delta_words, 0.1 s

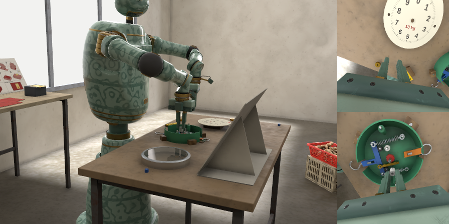R 65 389 1556, -1 100 0, 91 1 -41, 14. L 145 352 1872, 0 100 1, -20 1 -98, 22. Base. Camera 458, 0 21 98, 100 -2 0

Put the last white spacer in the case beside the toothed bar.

R down 5 tipaway 0 close 6 L right 0 B500500500
